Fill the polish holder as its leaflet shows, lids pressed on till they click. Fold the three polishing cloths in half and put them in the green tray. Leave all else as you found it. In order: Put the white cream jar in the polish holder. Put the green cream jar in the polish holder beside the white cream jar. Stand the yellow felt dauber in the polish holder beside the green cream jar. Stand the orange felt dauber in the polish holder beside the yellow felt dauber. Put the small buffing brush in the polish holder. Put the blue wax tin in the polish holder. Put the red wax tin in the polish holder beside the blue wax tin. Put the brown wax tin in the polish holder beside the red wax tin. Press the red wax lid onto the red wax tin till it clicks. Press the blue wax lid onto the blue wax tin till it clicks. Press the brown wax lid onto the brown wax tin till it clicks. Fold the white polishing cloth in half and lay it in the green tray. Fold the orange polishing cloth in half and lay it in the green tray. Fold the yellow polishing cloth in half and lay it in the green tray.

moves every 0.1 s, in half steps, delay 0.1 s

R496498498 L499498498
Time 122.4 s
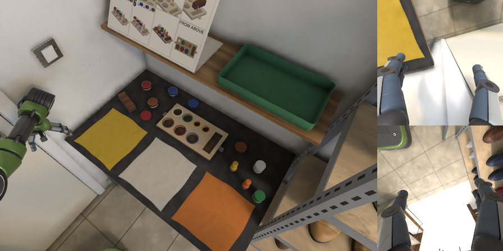C558 R565696194500600500584500555126t500425646i512574647m488574647e502607184 L357714364500600500416500445126t500575645i512426647m488426647e370637290

R495500503500496497500 L507494493502502499500
R495506513501492494500 L523486484503506498500
R494512526500482490500 L544476469505512494500
R491520540501474487500 L566464454507518493500
R488522550501468484500 L580456444510522490500
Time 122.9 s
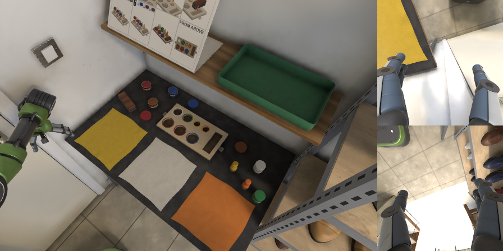C558 R565698196503600500580497560126t500425646i512574647m488574647e500609185 L361712362502600502414502448126t500575645i512426647m488426647e371638286

R484522555500466483500 L589452438512524489500
R482520554499466481500 L592452436511526488500
R478516552501466480500 L590452437511526488500
R473512553501464480500 L591452439512528489500
R469508551500464483500 L591452439516530491500
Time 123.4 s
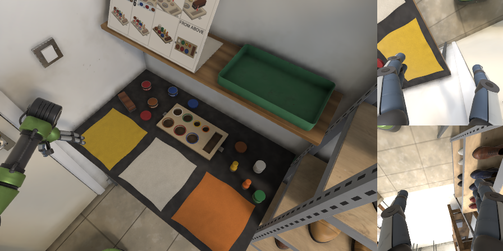C558 R562702208515599503563488577126t500425646i512574647m488574647e489619189 L380702350510599509407512465126t500575645i512426647m488426647e372642268

R465504548500464483500 L591450439520534491500
R464500547500464483500 L590448440523534491500
R460498545499464481500 L590444440523536491500
R458494541499464481500 L588442441523536491500
R454490539497466482500 L588442444523536491500
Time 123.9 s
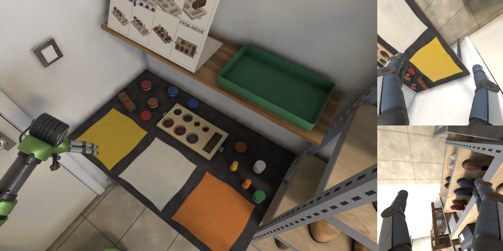C558 R556703218526596507539482590126t500425646i512574647m488574647e475628189 L399692338518596520403520490126t500575645i512426647m488426647e367642253

R451484539497466482500 L587440447523536491500
R449480535497466482500 L586438448523538491500
R447476532497464482500 L587434449523538491500
R443472527497464482500 L582436453523536491500
R441468524496464481500 L577440456526536492500
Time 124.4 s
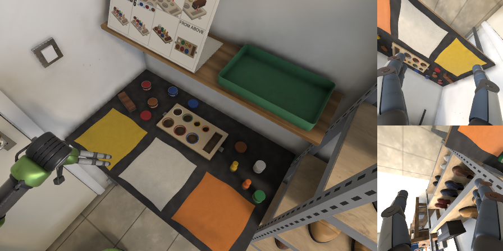C558 R546699226535593513513481597126t500425646i512574647m488574647e460636186 L418679327529591530405524519126t500575645i512426647m488426647e359641247

R439464521496466481500 L569444459527536493500
R437460517496466481500 L566446462528536495500
R436454513496466481500 L564446463528536495500
R435450509496466481500 L563448464530534494500
R433444505496466481500 L563448464530534494500
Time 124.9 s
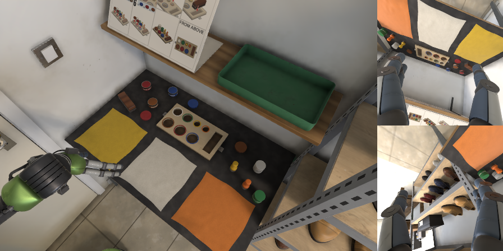C558 R534692230544588520486484598126t500425646i512574647m488574647e444641179 L433667320541583538414521547126t500575645i512426647m488426647e353640248

R433440502495466479500 L564448463530534494500
R432436496495466479500 L564448463528536495500
R431430492495466479500 L564448463528536495500
R430426488495468479500 L565446464528536495500
R431422485495468479500 L564448465530536494500
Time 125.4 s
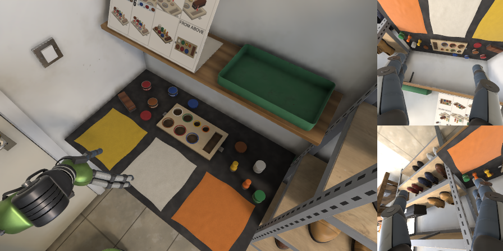C558 R520679230550582529461491592126t500425646i512574647m488574647e431642167 L446657313554573542429511570126t500575645i512426647m488426647e350640252

R440428483494472480500 L558452467527532496500
R451438485496478483500 L547462472522526497500
R468456488498484490500 L531472481515518497500
hold
L507494495
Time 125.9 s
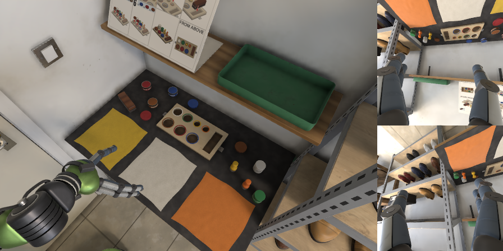C558 R510666228554577535446499584126t500425646i512574647m488574647e422641155 L457648307563565542444500583126t500575645i512426647m488426647e351640256

hold
R497498500
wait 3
L496498498
R496498498
L496498498
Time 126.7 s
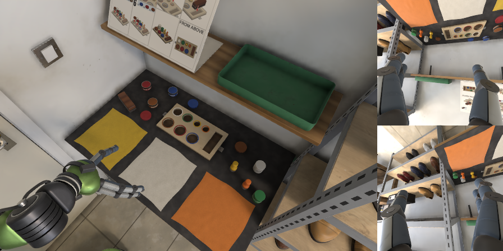C558 R509665227553577535445500584126t500425646i512574647m488574647e422641153 L457648307564564542445500583126t500575645i512426647m488426647e351640256

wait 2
B501500501
B506502504
B515506510
B525510517
B534513524
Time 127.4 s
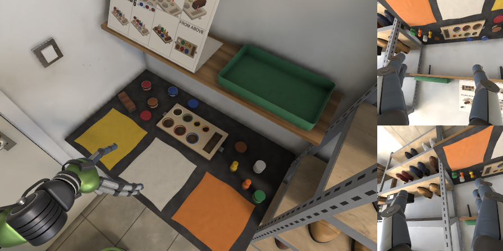C558 R510665230553576537444499583126t500425646i512574647m488574647e424641156 L457647309564564543444500583126t500575645i512426647m488426647e352640258

B542516529
B548519534
B552521537
B555522539
B557523540
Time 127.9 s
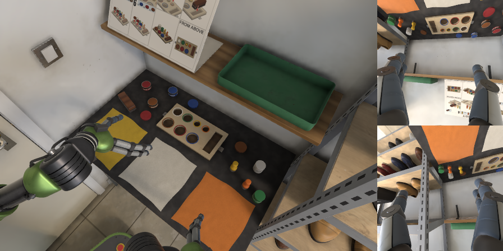C558 R521665267548577542435499576126t500425646i512574647m488574647e443641182 L459648339558564550435500576126t500575645i512426647m488426647e359640275

B556523540
B554522538
B550520536
B545518532
B538515527
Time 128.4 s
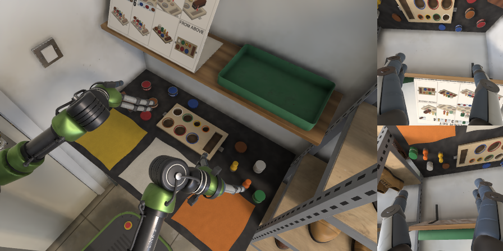C558 R527665315541577549424500565126t500425646i512574647m488574647e463641219 L455648377550564558424500565126t500575645i512426647m488426647e366640298

B529511521
B520507515
R499498491502500499500 B511504508
hold
hold
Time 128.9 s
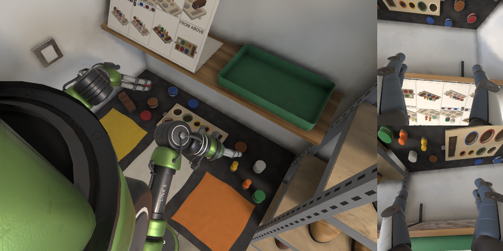C558 R527665338538577552420500560126t500425646i512574647m488574647e470641237 L451648394546564561420500559126t500575645i512426647m488426647e368640309

hold
hold
hold
hold
hold
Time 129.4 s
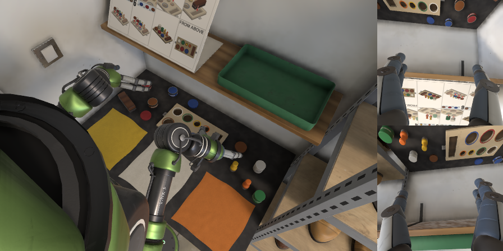C558 R527665336538576552420500560126t500425646i512574647m488574647e470641237 L451648393546564562420500559126t500575645i512426647m488426647e368640309

hold
hold
hold
R499504498 L499504498
R500514500e500514500 L500514500e500514500
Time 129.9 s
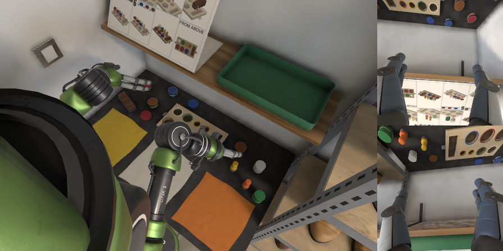C558 R527665337538576552420500560126t500425646i512574647m488574647e470641237 L451648394546564562420500559126t500575645i512426647m488426647e368640309

R500526500e500528500 L500526500e500528500
R499538498e500542500 L499538498e501542502
R499548498e500550500 L499548498e500550500
R499560498e499554498 L499560498e497554500
R499564498e499556498 L499564498e496554498
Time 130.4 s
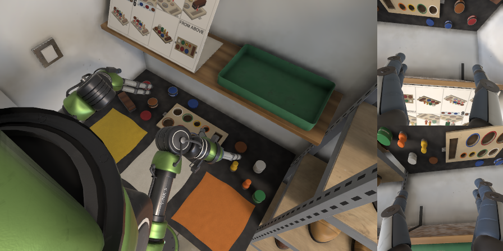C558 R527671337538576552420500560126t500425646i512574647m488574647e470646237 L451654394546564561420500559126t500575645i512426647m488426647e368646309

R499560498e499554498 L499560498e497554500
R499556498e499554498 L499556498e499554498
R499554498e500554500 L499554498e500554500
R499556498e500554500 L498554497e499554498
R499552498e500554500 L498552497e500554500
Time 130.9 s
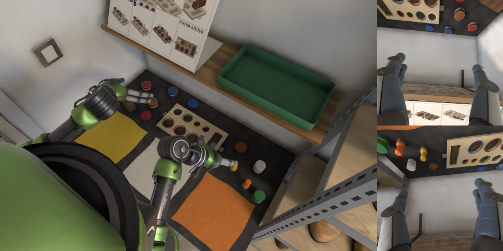C558 R527684337538576552420500560126t500425646i512574647m488574647e470658237 L451666394546564562420500559126t500575645i512426647m488426647e368657309

R499554498e500554500 L499554498e500554500
R499552498e500554500 L499552498e500554500
R499554498e500554500 L499554498e500554500
R499552498e500554500 L499550498e500554500
R499552498e500554500 L499552498e500554500
